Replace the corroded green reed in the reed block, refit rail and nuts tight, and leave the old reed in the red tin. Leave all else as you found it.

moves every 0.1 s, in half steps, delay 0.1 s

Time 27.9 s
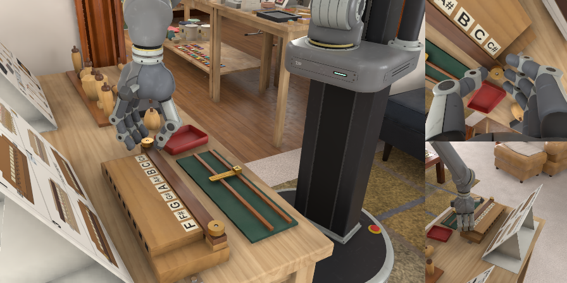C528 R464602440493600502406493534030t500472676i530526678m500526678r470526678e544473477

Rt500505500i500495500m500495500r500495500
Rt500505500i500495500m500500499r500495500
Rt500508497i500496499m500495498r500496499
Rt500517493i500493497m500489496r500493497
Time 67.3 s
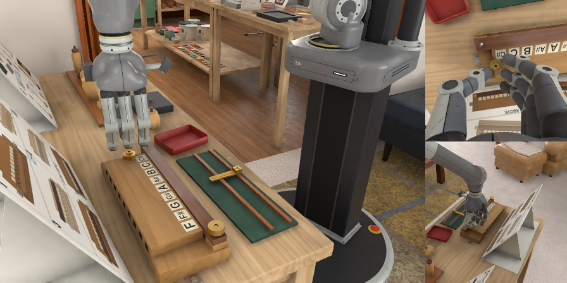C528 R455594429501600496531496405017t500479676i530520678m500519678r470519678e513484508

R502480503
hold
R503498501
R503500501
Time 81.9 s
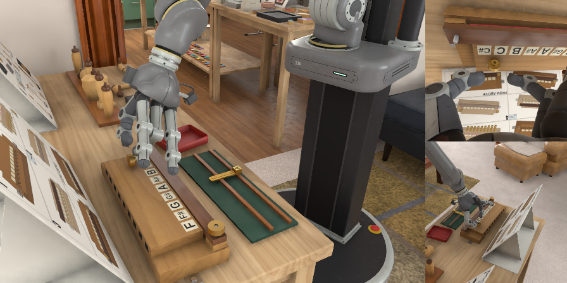C528 R459599421467588467552488415038t500468658i530624657m500530660r470625657e537467497

R497492499524500462500
R499494498523500461500
R499494498523502461500
R499496498522500463500
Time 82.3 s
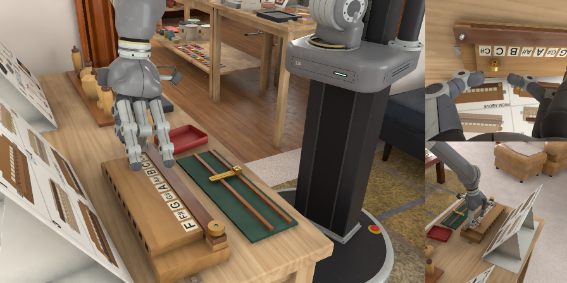C528 R458597421494598484548489413038t500468658i530624657m500530660r470625657e527474498

R500498500522500466500
R501500502519500470500
R503502501514500480500
R504508502507500491500
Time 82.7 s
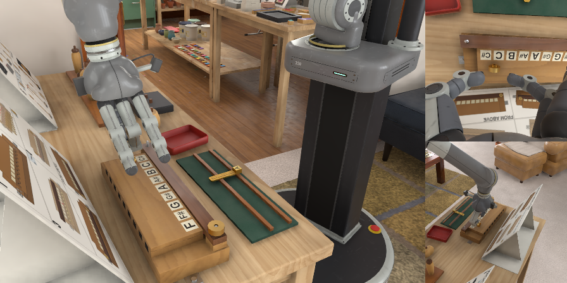C528 R458596421516599497546490412038t500468658i530624657m500530660r470625657e518487490

hold
R504504502
hold
hold
hold
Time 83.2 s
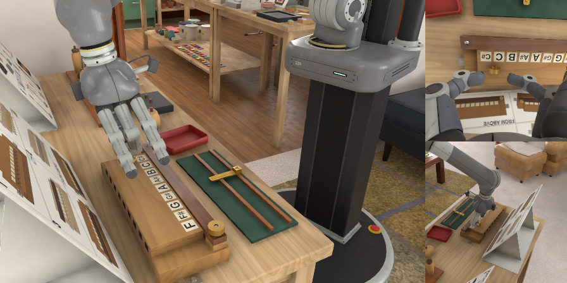C528 R458597421520598500546491411038t500468658i530624657m500530660r470625657e516491488

hold
hold
R502500503
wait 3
R504512502
R505524501
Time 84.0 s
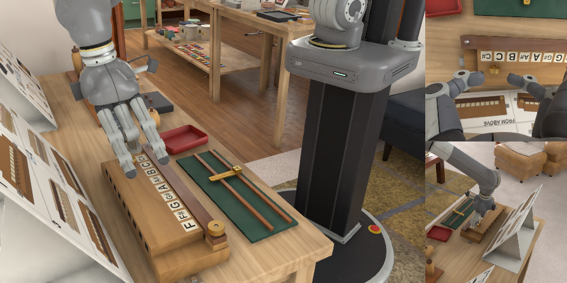C528 R458597421519598500546491411038t500468658i530624657m500530660r470625657e516491488

R505528501
R505526504
R505524504
R502520503
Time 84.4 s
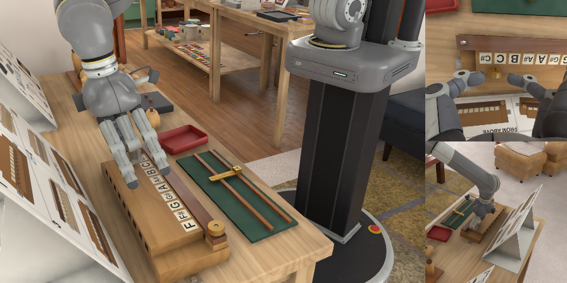C528 R458603421520598500546491411038t500468658i530624657m500530660r470625657e515493487

R504510502
hold
R504500502
hold
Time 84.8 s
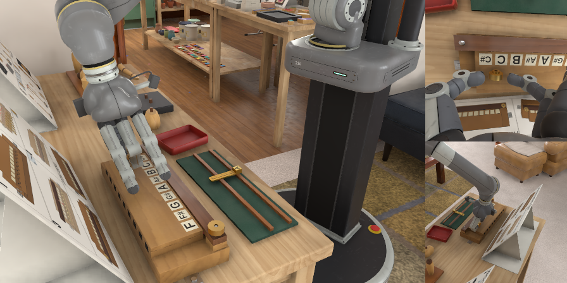C528 R458604421519598500546491411038t500468658i530624657m500530660r470625657e514494487

Rt500505500m500496500
Rt500512500m500488500
Rt500512500m500488500
Rt500510500m500495500
Rm500495500
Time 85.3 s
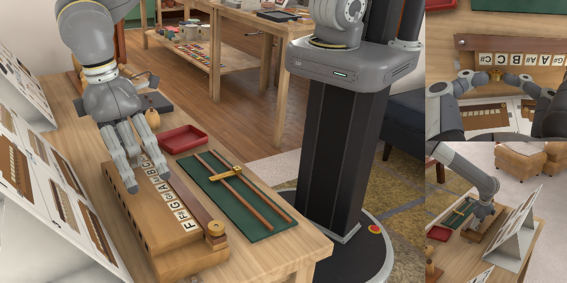C528 R458605421519598500546491411020t500477658i530624657m500521660r470625657e514494487

Rt500496498i500499501m500495497r500499501
Rt500497497i500494505m500491495r500495504
Rt500500497i500493506m500489494r500493506
Rt500503497i500492506m500493496r500493506
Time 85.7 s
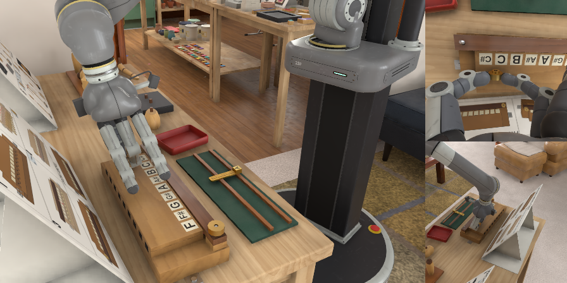C528 R458605421519598500546491411019t500476658i530623659m500518660r470623658e514494487

Rt500507497i500492506m500492497r500492506
R504498502i500492506r500492506
R504486502i500492505r500492506
R504474502t500507497i500492505m500490496r500492505
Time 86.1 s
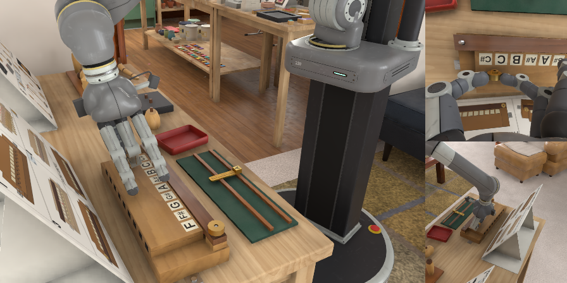C528 R458605421519598500546491411018t500475658i530613667m500517660r470613666e514494487

R504468502i500492505
R502470503499500503500i500492505r500497502
R497484502494500513500i500493504r500495503
R494498501487500524500
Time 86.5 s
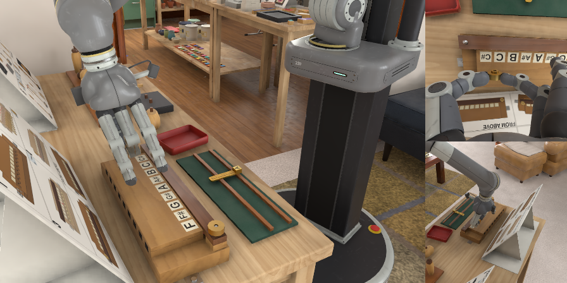C528 R458598421518598500546491412018t500476658i530603673m500517660r470606671e516491487

R491504501481500535500r500498501
R488506500480500540500i500498501r500499500
R487506498478500541500
R487506498476500542500r500498501
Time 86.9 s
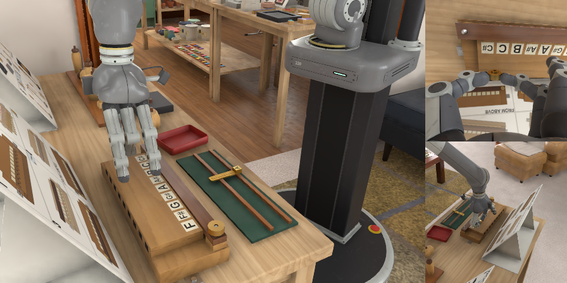C528 R455599420495599488548492413018t500476658i530599675m500517661r470602673e523479493

R487506501476500542500i500499500r500496502
R487506498476500542500
R490506499480500537500
R495506499484500528500i500498501r500498501
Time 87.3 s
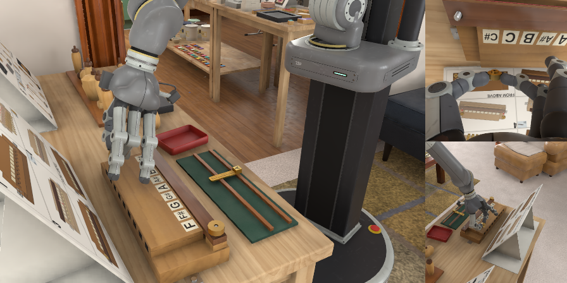C528 R451600419469591473550492414018t500476658i530597676m500517661r470599675e532471494

R497506499491500517500
R500506500
R503506501
hold
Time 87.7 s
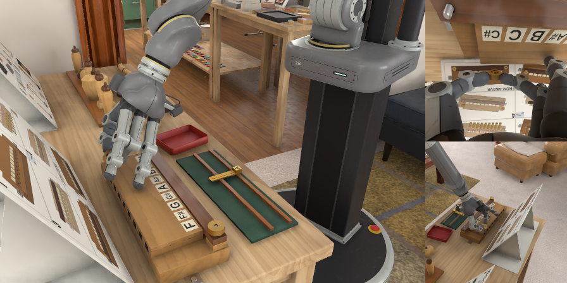C528 R449601418454582465551492414018t500476658i530595676m500517661r470597676e538471488

hold
R504506502
R504512502
R503514501
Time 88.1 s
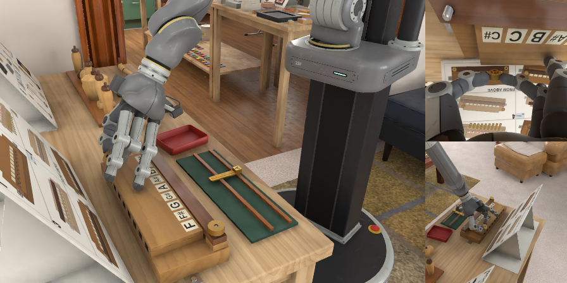C528 R449602419454582465551492414018t500476658i530595677m500517661r470597676e538471487

R503516501
R503516501
hold
hold
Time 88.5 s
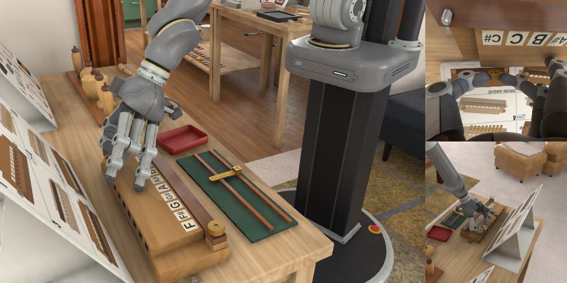C528 R449603419454581464551490414018t500476658i530597676m500517661r470597676e536472488

hold
Rt500505498m500492496
Rt500502499i500499500m500497499
Rt500499500i500500501m500501500
Rt500498500i500500501m500502500
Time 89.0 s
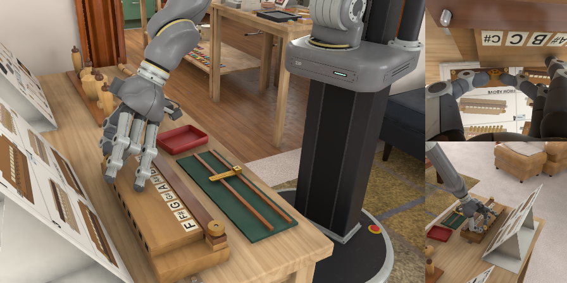C528 R449603419455581463551490415018t500476658i530597675m500517661r470597676e535472489

Rt500496500i500499500m500504500
Rt500495500m500505500
Rt500492500i500510494m500511500r500513492
Rt500495500i500520487r500517490
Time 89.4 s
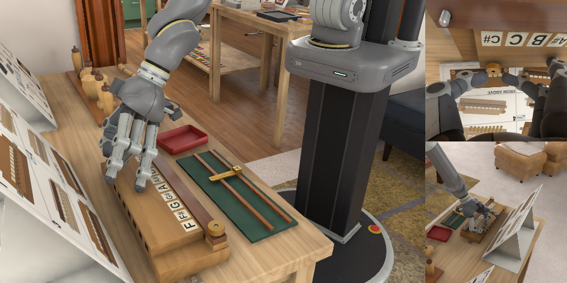C528 R449603418455581464551490415025t500473658i530599674m500521661r470597676e536472488

R505508501i500519488r500516490
Ri500518486r500515489
Ri500510492r500512491
Ri500505496m500500499
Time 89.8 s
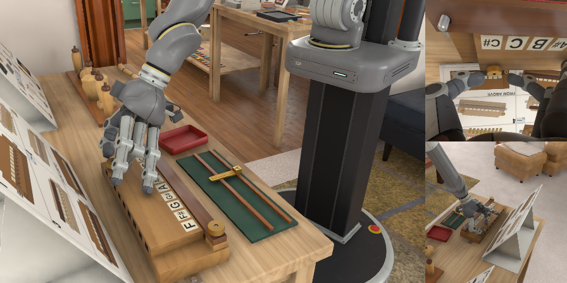C528 R449605418454582465551492414038t500468657i530620661m500530661r470615664e537472486

Rt500501500r500504496
hold
R501498502r500501499
R501484502
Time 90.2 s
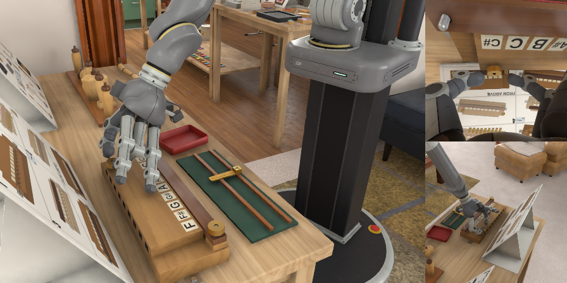C528 R449604418454582465551492414038t500468657i530625657m500530660r470623658e537472486

R504468502
R504462502
R503464501
R503480501
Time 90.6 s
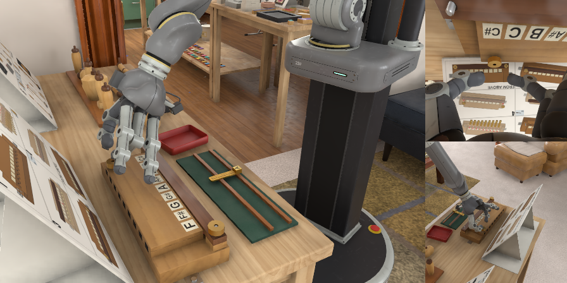C528 R449598419454581465551492414038t500468657i530625657m500530660r470624657e539469489

hold
hold
hold
hold
R514496496504508495500
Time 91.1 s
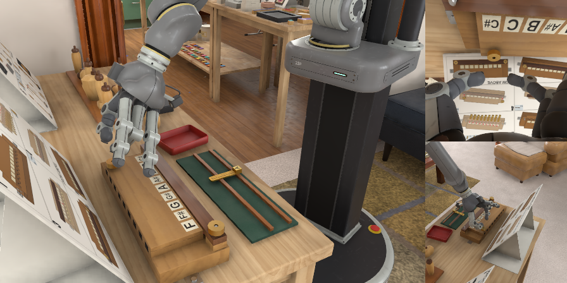C528 R449596419454582465551492414038t500468657i530625657m500530660r470624657e539468491

R526492489509518488500e489522469
R543486479513528476500e487526463
R553484475516536469500
R562482472517542462500
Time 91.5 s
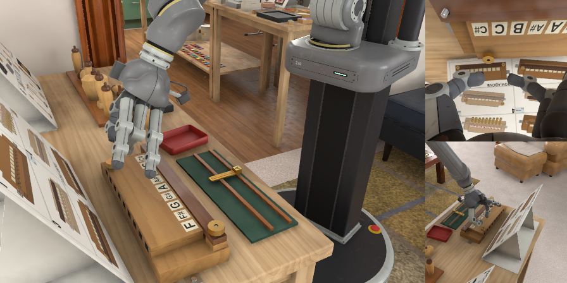C528 R454594416458588476539493408038t500468657i530625657m500530660r470624657e542468488

R567480471515544458500
R565480473510542459500
R562482475508540458500
R549486480505532466500
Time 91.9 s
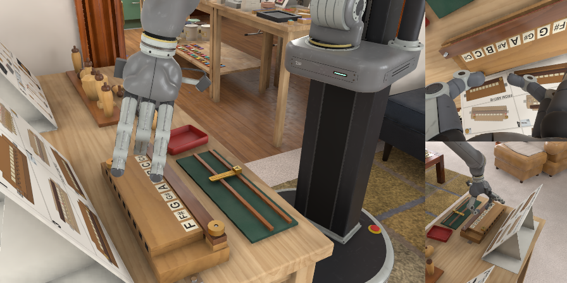C528 R468590411481598496506497400038t500469657i530625657m500530660r470624657e542471482

R534492487503522477500
R520496495501512486500
hold
hold
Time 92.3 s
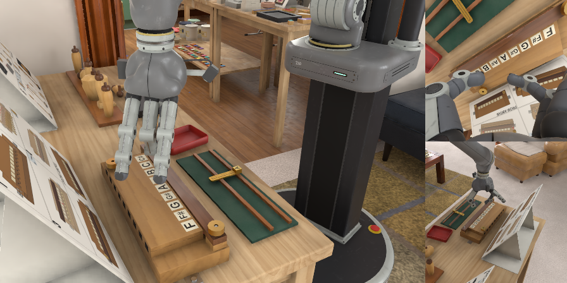C528 R476588407499600500488500401038t500469657i530625657m500530660r470624657e539475479

hold
hold
Rt500495506i500496503m500505505r500497503
Rt500479517i500487511m500521516r500488510
Rt500457520i500476516m500543519r500476516
